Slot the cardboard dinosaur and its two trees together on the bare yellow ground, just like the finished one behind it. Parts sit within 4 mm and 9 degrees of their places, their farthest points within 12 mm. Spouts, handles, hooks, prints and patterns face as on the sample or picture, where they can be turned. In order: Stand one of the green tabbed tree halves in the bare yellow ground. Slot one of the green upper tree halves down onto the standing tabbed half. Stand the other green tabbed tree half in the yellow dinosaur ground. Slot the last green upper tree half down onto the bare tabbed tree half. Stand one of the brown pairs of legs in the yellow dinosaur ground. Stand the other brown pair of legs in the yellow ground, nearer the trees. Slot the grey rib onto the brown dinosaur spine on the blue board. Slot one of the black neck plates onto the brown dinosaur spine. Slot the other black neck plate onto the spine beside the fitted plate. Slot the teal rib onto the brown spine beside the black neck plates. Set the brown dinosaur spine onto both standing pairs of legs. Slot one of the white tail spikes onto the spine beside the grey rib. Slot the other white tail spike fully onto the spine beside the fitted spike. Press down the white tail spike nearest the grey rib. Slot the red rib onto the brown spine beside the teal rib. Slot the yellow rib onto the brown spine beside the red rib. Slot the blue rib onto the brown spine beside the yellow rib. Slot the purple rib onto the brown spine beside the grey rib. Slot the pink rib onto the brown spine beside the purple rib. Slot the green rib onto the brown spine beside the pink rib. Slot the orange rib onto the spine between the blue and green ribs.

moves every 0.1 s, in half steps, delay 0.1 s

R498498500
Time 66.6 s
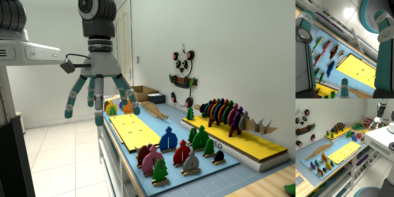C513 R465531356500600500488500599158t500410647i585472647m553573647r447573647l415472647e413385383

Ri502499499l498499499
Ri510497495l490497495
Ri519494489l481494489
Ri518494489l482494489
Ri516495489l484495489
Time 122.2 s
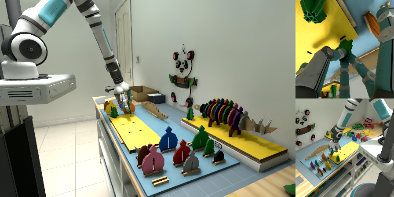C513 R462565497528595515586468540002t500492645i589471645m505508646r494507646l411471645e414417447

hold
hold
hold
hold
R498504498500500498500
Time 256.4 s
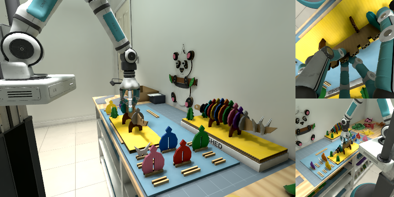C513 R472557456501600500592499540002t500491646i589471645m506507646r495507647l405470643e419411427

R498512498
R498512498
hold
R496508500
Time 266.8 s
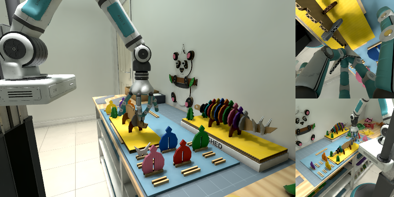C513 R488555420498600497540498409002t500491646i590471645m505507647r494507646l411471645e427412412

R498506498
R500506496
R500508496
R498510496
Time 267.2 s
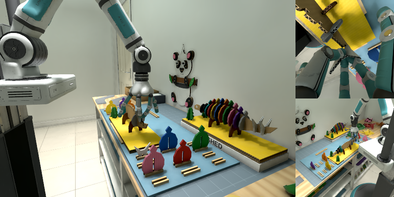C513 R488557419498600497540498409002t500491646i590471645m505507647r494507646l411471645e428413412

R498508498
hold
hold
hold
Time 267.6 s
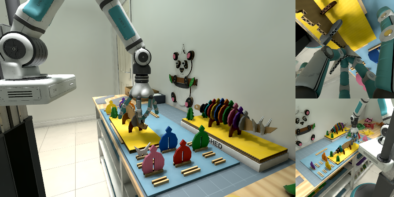C513 R488559419498600497540498409002t500491646i590471645m505507647r494507646l411471645e429414412

Rt500510494m492490492r507491494
Rt500499500m500499500r500499500
Rm500501500r500501500
Rm500501500r500501500
R500500498t500500499m500501499r500501499
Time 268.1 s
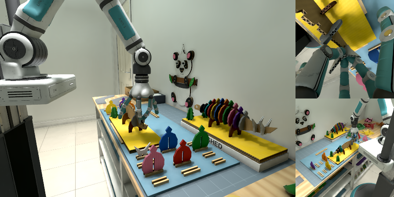C513 R488559419498600497540498409006t500489646i590471645m506508648r493508647l411471645e429414412

Rm500501499r499501499
Rt500497499m501502499r499502499
hold
Rt500497500
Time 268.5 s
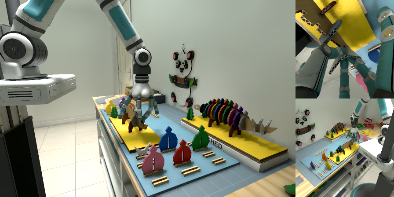C513 R488559419498600497540498409009t500487645i590471645m507510647r492510646l411471645e429414412

Rt500499501i510497495m502502501l490497495
Ri516495491m501502500r500501501l487496492
Ri516495490l484495489
Ri511496492l486496489
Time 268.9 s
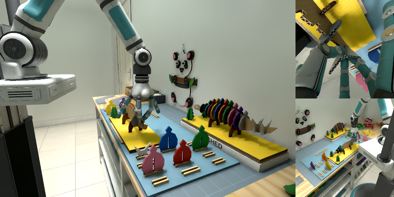C513 R488559419498600497540498409013t500485646i601467639m509512647r492511646l401468640e429414412

Ri508498493l489496492
R498498498i506498494
Rl496499497
hold
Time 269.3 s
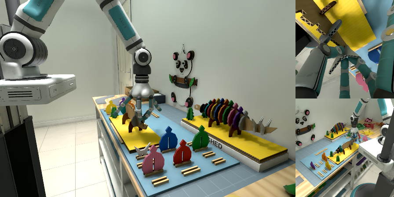C513 R488559419498600497540498409013t500486646i608465633m509512646r491512647l388463630e429414412

R498492498l499500499
R498484498i504499496
R498472498
R498456498l498499498
R498454494
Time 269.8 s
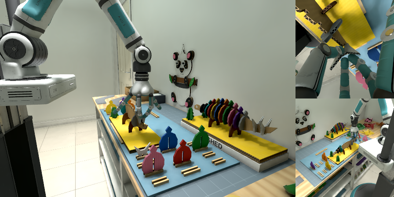C513 R488555419498600497540498409013t500486646i608465634m509512646r491512647l389464631e427412412

R498468488i504499496
R499490476l499500499
R503512460
R502530442502500500500
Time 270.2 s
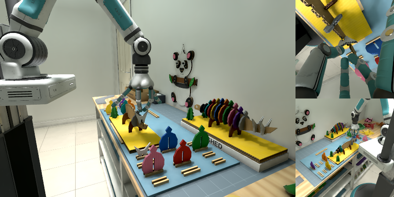C513 R488549417498600497540498409013t500486646i608465634m509512646r492512647l387463629e422410410

R502542428
R499550418502500498500i504499496l498499498
R501552416
R500548424502500498500
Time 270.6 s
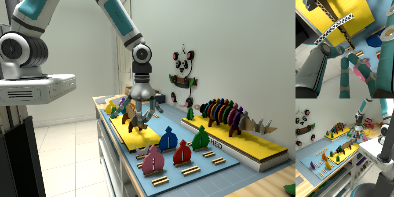C513 R489558402498600499540499409013t500486646i608465634m509512646r492512647l389464631e429413404

R500542436l499500499
R501534456500500498500i504498497
R499526478
R498516492
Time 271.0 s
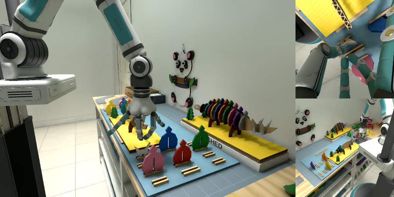C513 R489568388499600500540500409013t500486646i608465634m509512646r492512647l388464630e436419397

Ri503499497
hold
Rl498499498
hold
hold
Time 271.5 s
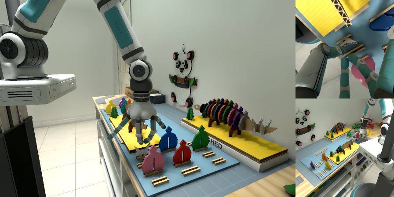C513 R489570388500600500540500409013t500486646i612463629m509512646r492512647l388464630e437420396

R500508500l500500499
R502520500
R500530500
R498534500502500498500
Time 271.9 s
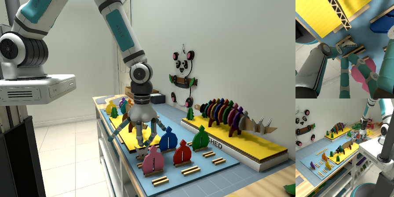C513 R490573388500600500540500408013t500486646i612463629m509512646r492512647l388464629e439422396

R498534500l500500501
R498530500t500501500m499499500r501499500l499500500
R500520500t500504500m497496500r503496500
R498512498
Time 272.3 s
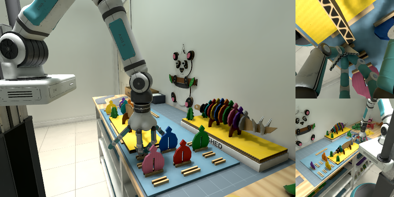C513 R489580388500600501540500408012t500486646i612463629m508512646r492511647l386463628e444426395

Rt500504500m497496500r503496500
Rt500504500m497495499r504495500
R498498500t500499500m496495501r501499499
Rt500505497m496496497r504495496l500500499
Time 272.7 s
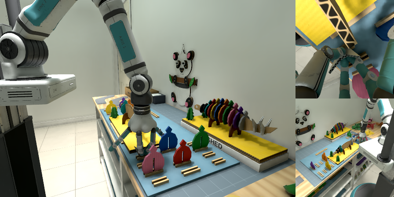C513 R489581388500600501540500408005t500489647i612463629m507509648r494508649l388464630e445427395

Rt500514491i495502504m492490491r509489491l502500502
Rt500522485i494502505m488484484r513483486l505501504
Rt500522484i494502505m487483485r514483485l506502505
Ri494502505r513482485l507502505
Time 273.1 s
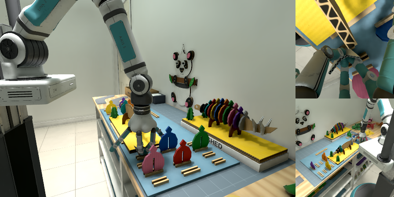C513 R489581388500600501540500408002t500491646i608465633m506507646r495507647l392465634e445427395

R498494500i494502505l506502505
R498486500t500521486i494502504l506502504
R498470500i494502504l506502504
R498452498i494502504l504501502
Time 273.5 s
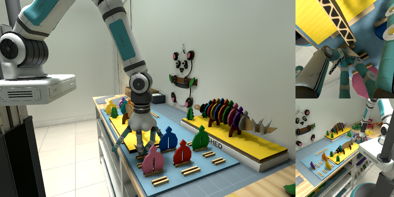C513 R489579388500600500540500408002t500491646i601467638m506507646r495507646l400467640e444426395

R498434500i493502504l504501503
R500418502t500521485i493502504m487484486l505502503
R498410510i494502503l504501502
R499410520i495502503l499500499
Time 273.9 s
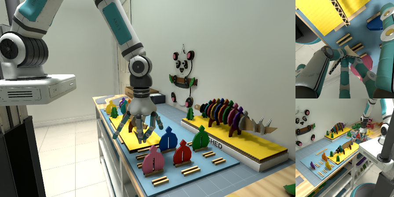C513 R489564388501600500540500409002t500491646i593470643m506507647r495507646l405469643e435418396

R499424534498500500500l501500500
R502446548
R502470562
R500492574500500500500l503501501
